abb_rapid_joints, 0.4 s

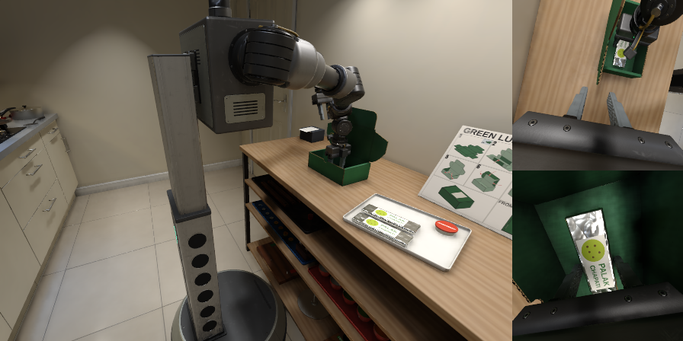R joints 79 -14 -125 45 -59 14 -115, 573 3 19, 0 0 -100, 100 0 0, 60. L joints 103 22 -127 68 -44 37 -123, 655 200 220, 0 -37 -93, -100 0 0, 36. Torso joints 875. Base. Camera -210 -781 499, 39 82 -42, 90 -43 -1
T_ROB_R: MoveAbsJ [78.6,-13.6,-124.7,44.5,-59.0,13.9,-114.9], vmax, fine, tool0;
T_ROB_R: g_MoveTo 59.7;
T_ROB_L: MoveAbsJ [103.0,22.5,-127.4,67.9,-44.0,36.7,-123.2], vmax, fine, tool0;
T_ROB_L: g_MoveTo 36.4;
Set_torso [875.4];
Set_base [0.0,0.0,0.0];

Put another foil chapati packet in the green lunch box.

T_ROB_R: MoveAbsJ [78.5,-13.6,-124.9,44.2,-58.9,14.1,-115.0], vmax, fine, tool0;
T_ROB_R: g_MoveTo 62.8;
T_ROB_L: g_MoveTo 35.9;
Set_base [0.1,0.0,0.0];
